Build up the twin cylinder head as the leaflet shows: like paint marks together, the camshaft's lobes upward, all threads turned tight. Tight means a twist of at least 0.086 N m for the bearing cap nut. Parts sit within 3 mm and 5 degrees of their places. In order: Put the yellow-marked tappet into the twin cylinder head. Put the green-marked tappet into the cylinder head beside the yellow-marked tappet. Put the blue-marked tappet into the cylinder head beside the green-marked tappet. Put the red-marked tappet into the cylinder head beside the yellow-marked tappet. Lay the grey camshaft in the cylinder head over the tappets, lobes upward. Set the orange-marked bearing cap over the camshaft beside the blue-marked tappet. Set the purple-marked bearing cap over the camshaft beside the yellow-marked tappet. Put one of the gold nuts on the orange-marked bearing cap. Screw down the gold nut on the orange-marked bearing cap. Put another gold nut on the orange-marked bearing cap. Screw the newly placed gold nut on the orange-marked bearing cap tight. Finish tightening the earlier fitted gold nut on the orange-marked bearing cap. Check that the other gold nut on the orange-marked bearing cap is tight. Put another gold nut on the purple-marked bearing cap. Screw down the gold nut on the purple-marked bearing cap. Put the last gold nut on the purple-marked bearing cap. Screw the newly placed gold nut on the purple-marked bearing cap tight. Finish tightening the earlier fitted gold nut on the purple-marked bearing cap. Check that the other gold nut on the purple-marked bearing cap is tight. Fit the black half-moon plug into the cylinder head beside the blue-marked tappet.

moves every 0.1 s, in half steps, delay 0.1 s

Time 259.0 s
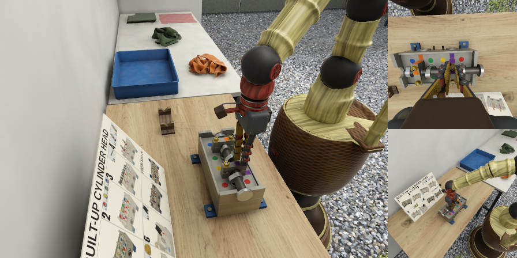C539 R537627371500600500518500402013e605500427

R502498503498506501500
R501498504498530501500
R501498504500560500500
R501498504500586500500
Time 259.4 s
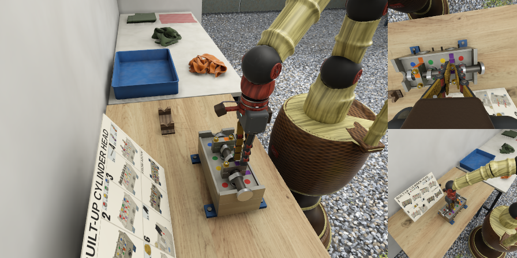C539 R537627371500600499509499400012e605500427

R502498506500604500500
R502498506500612500500
R502498506499612498500
R504498505499612498500
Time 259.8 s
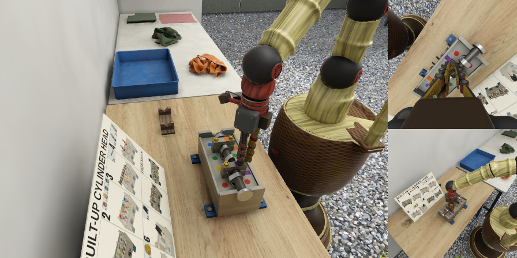C539 R537627371499600500434499425012e606500427

R504498505500614500500
R504498505502614499500
R505498504502612499500
R505498504500612500500
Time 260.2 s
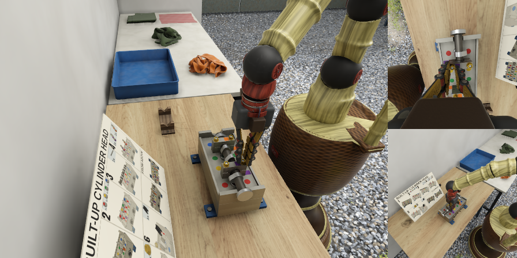C539 R538627372500600500400500498012e606500427

R505498504500614500500
R504498502499614498500
R504498502499614498500
R504498502499614498500
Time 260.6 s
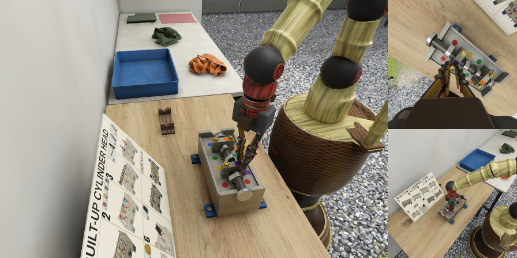C539 R538627371500600500431500573012e606500427

R504498502500614500500
R503498500500612500500
R503498500500612500500
R501498502499614498500
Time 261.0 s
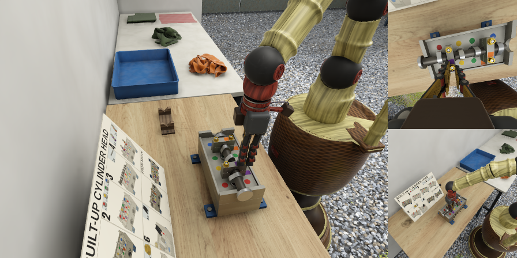C539 R539627371500600501507499600012e606500427

R501498502499612498500
R501498502500596500500
R501498502500580500500
R501498502500564500500
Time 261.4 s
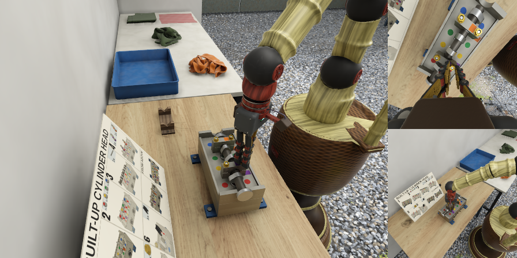C539 R538627371500600500573500568012e606500427

R501498502500552500500
R501498502500546500500
R501498502500544500500
R501498502500546500500
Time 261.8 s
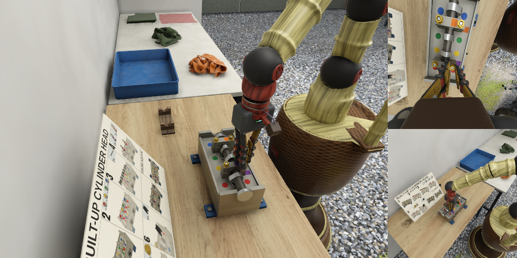C539 R538627370500600500594500535012e605500426

R502496503500544500500
R502496503500528500500
hold
hold
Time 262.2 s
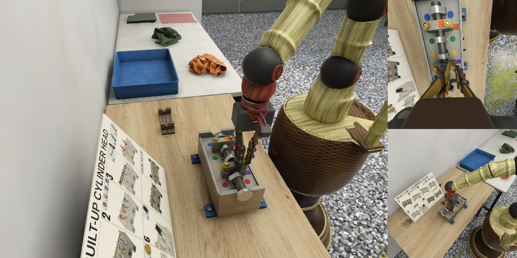C539 R538627370500600500599500512013e605500426

hold
hold
R502496503500500500510
R502496503500500500507
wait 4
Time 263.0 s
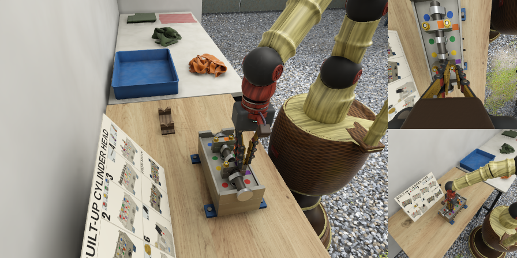C539 R538627370500600500599500511015e605500426

R498488501500496500500
R497474500500490500500
R482470499498482501500
R458480493498472501500
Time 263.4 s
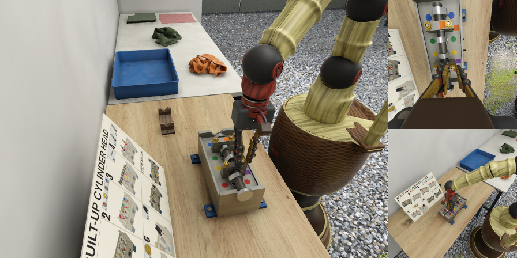C539 R538625370500600501599500515020e606500427

R444496491500466500500
R449508491500468500500
R468514496500476500500
R490516500500486500500
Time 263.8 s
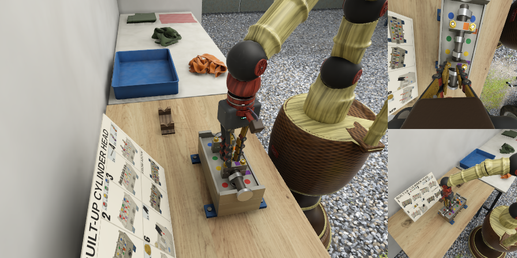C539 R527624368501600500593499536020e599502424

R502514503498492501500
hold
hold
hold
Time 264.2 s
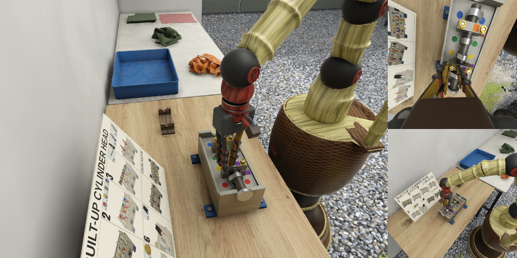C539 R526627368501600500590499543020e597504423

hold
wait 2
R501496502
R500496500501500502480
hold
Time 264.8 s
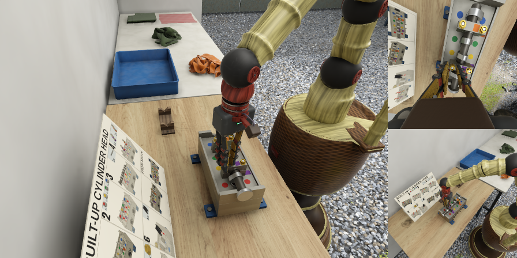C539 R526627368500600500590500543020e597504423

R501498502500500500500
hold
hold
hold
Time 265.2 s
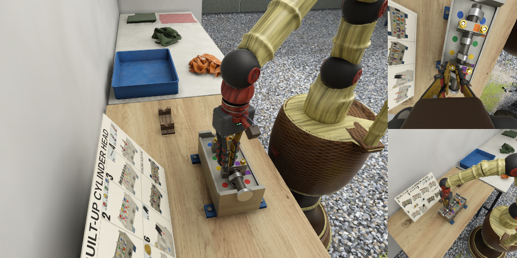C539 R526627368500600500590499543013e597504422

hold
hold
R500496503500504500500
R498496501500520500500
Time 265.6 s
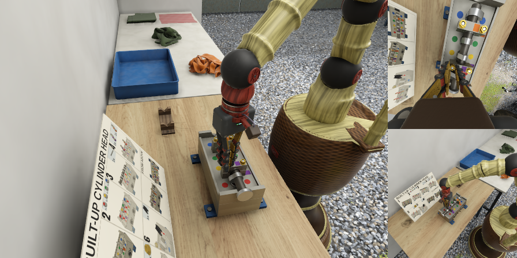C539 R526627368500600500590499543012e597504422

R498496501500538500500
R498496501498546501500
R498496501498546501500
R498496501498532501500
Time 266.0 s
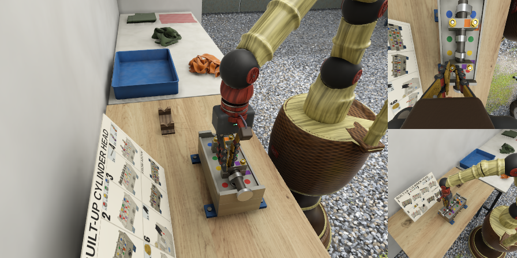C539 R526627368501600500598499518013e597504422

hold
hold
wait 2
R501496502501500502511
hold
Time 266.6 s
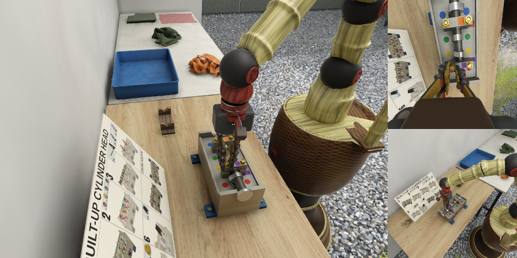C539 R526627368501600500600499509013e597504422

hold
R500496503498502501500
hold
R501496502
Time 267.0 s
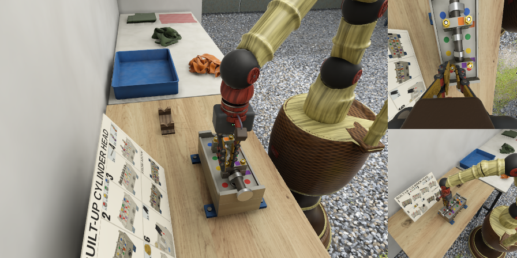C539 R525627368500600500600500509016e597504422

hold
hold
R502484506498494501500
R497464512496484505500
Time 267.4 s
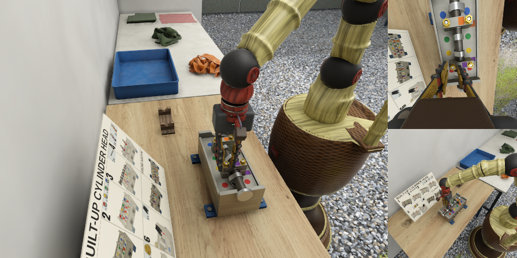C539 R525627368500600500600500508024e597504422

R491454524492464513504
R483464542491436524500
R476478555491418531507
R469484555496412538500
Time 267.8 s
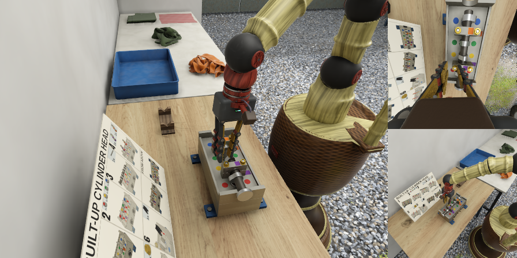C539 R523620372491599494593510535024e604500429

R462486553503414542510
R455486550510416545500
R448486551519416543503
R438486550528418542500
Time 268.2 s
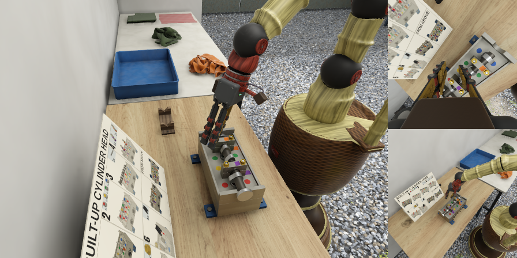C539 R515618383470594482548531582035e613497439

R425486547533420535503
R415488543537424523500
R408488540537426510500
R403490536533428501500
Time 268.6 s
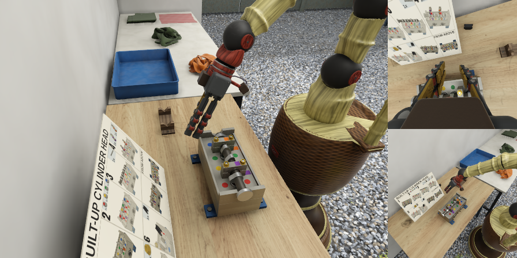C539 R502616392459589481494519598041e609498440

R400490533526428496500
R398488530522430493500
R397488528515432494500
R397490526511434495500
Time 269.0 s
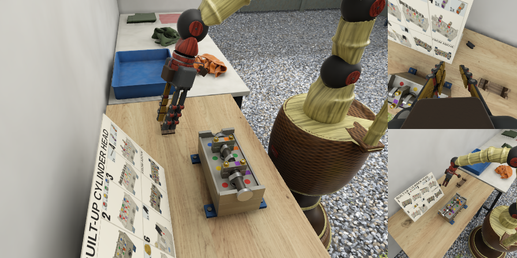C539 R478614400473594481439498579041e589504439

R396494524505436496500
R399498522500438497500
R405508520499442498500
R416532517496450501500
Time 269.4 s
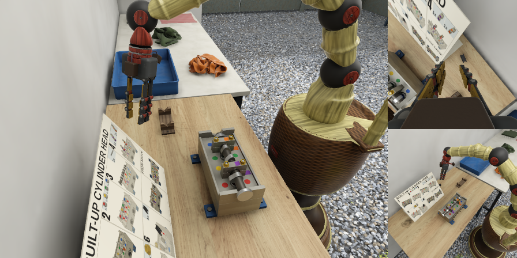C539 R456613405488596476409499542041e564518439

R429560515494460502500
R459574508497476502500
R484574505500490503500
R500566500
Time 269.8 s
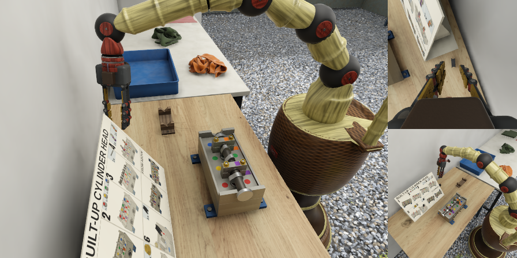C539 R440624408497596471401501513040e545537441

R504564499
R504564499
R503560500
R501548502
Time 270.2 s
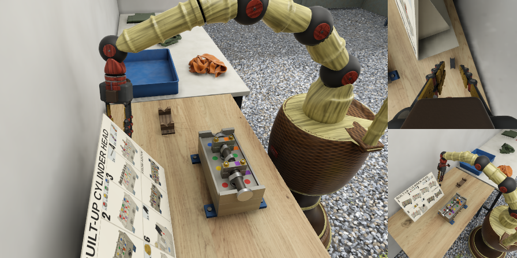C539 R440639408497596471401500512041e543542440

R502536503
R502524503
R502516503
R503508500
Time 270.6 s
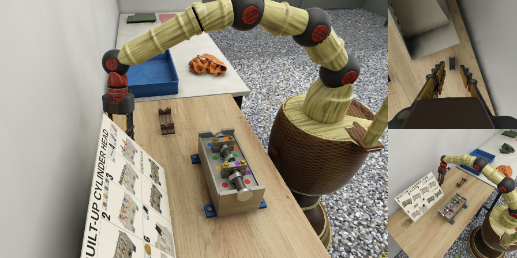C539 R440648408496596471401500512041e541546440

hold
hold
R502496503
hold
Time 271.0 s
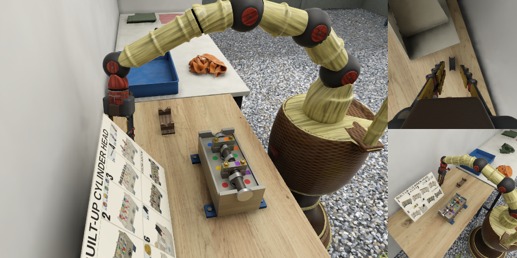C539 R440650408496596471401500512041e541547440

hold
hold
R503516490498500501492
R501534482
R501542482
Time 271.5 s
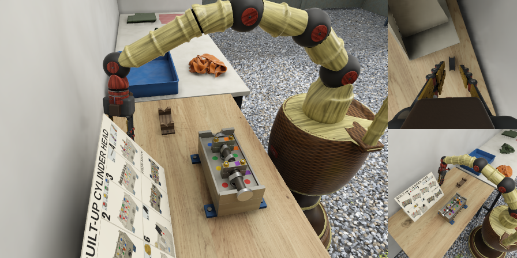C539 R440651407496595471401499512040e541547440

R501532487500500500500
R504518495
hold
hold
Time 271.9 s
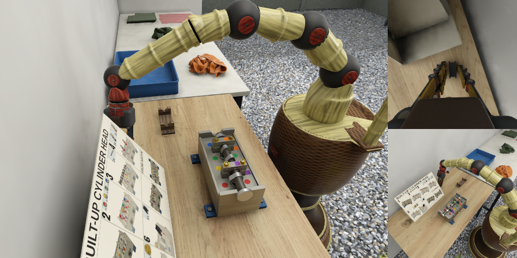C539 R440659404497596471401500512033e539552438

R501494502500500500467
R501496502
hold
hold
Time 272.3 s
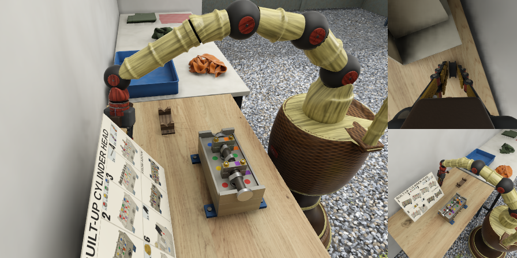C539 R440658404496596471401500512022e539552438

hold
hold
hold
hold
R504474502
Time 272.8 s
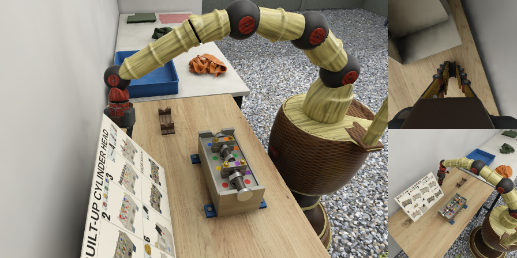C539 R440658404496596471401500512018e539552438

R507446502
R512416503501506504500
R524404505502510506500
R529394506505512506500
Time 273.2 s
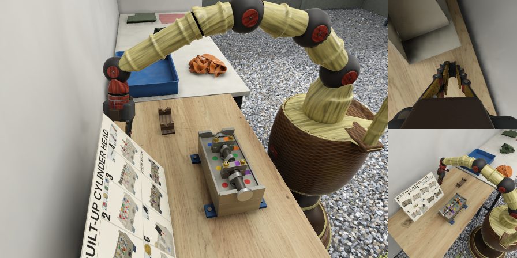C539 R441649404495596471401499514018e542545439

R532392506505514506500
R531394505505516506500
R533398508503516508500
R544410510503520510500
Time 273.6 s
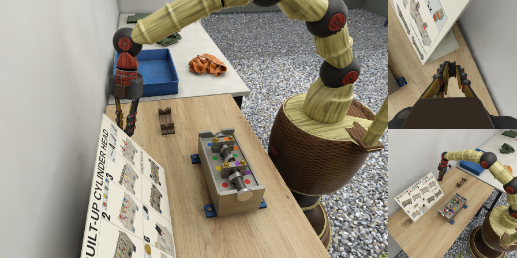C539 R447627405486596475403492524018e555527439

R560428511503526515500
R574460513501534519500
R584490513499538523500
R589508517495538521500
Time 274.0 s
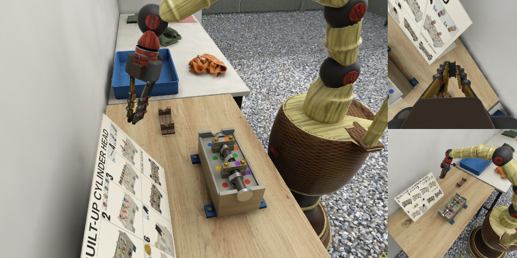C539 R459613407471594481411481542018e576511440

R591508515491538519500
R596508516487540509500
R603510516483540497500
R606510519480540490500
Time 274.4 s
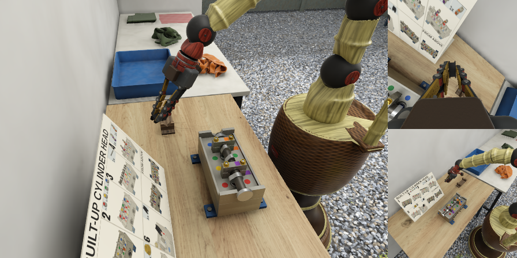C539 R478616409453587487431473567018e598502442

R606512519481540487500
R603510516483540483500
R603510516485538479500
R599510517488538477500e548498512
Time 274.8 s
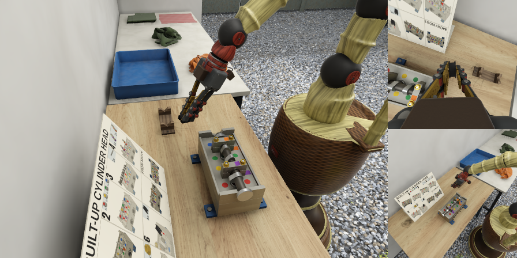C539 R500618412456589488452488587018e614498445

R593512516492538476500
R578516512496532478500
R557520510500524483500
R533526508502514489500
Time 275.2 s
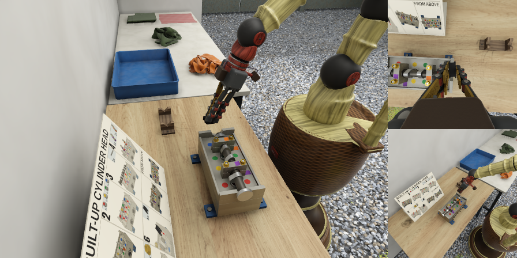C539 R520622415466594492476499597018e624497448

R516530505501506494500
R507524502
R504516502
hold
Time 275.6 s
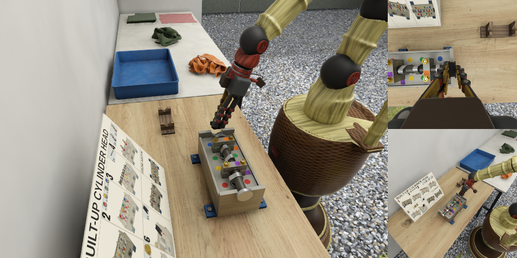C539 R524628416471596495482500598018e622498447

hold
R501496502
hold
hold
